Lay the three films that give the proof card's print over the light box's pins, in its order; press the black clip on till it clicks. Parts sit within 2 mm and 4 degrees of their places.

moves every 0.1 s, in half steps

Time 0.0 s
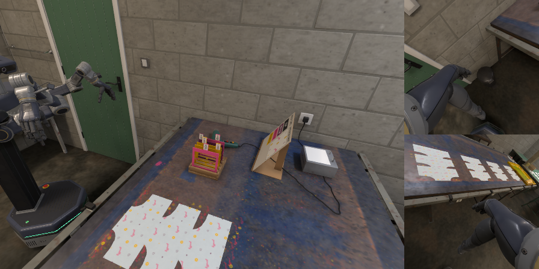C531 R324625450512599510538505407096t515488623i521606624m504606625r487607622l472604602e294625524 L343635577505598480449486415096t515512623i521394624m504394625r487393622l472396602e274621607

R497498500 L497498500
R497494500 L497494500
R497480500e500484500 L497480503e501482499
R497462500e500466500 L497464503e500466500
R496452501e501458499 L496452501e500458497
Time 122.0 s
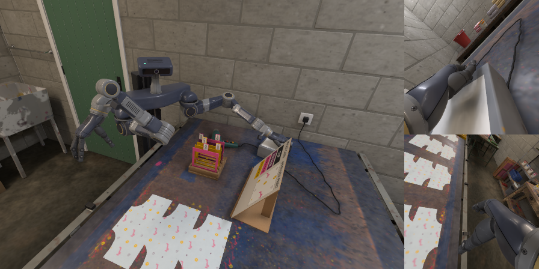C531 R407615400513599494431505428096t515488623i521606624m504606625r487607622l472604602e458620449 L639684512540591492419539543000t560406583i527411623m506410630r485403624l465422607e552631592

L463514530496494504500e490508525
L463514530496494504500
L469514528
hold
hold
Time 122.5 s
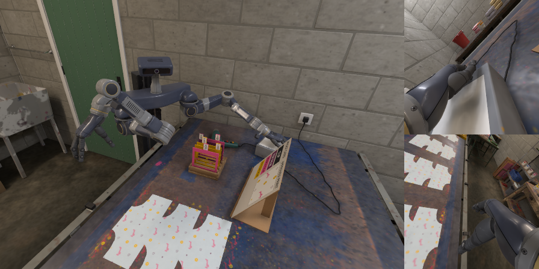C531 R407615400513599494431505428096t515488623i521606624m504606625r487607622l472604602e459620449 L635684513539592492419538545000t560406583i527410623m506409630r485402624l464422607e551629595

hold
hold
hold
hold
hold
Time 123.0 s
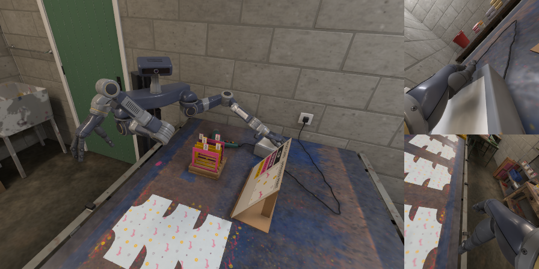C531 R407615400513599494431505428096t515488623i521606624m504606625r487607622l472604602e459620449 L634684513539592492419539545000t560406583i527413623m506411631r485404624l464424607e551630596

hold
hold
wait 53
L494510514497494503500m499514499r500519500
L500506506497496503500t502501501i499503500m500508500r500516501l500504501
L504500499497498503500t506504502i502483498m500481499r498492499l498486499
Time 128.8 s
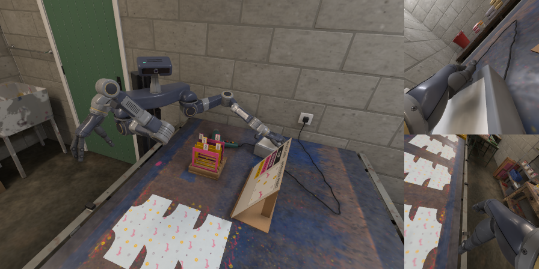C531 R407614400514599493431505427096t515488623i521606624m504606625r487607622l472604602e459620450 L635684513540592492419539545000t561407584i526415623m505414631r485408625l464427607e551630594

L506496495499498501500t508505503i501489499m500485499r499497500l497492500
L509482495t507505502i503475495m500473496r497479494l492477496
L505468493497500500500i501492498m500488498r498492498l496491498
L502458496i503477492m500473491r497476492l496482493e499474493
L499450499i501493498m500489497r499493498l500495498e496464493
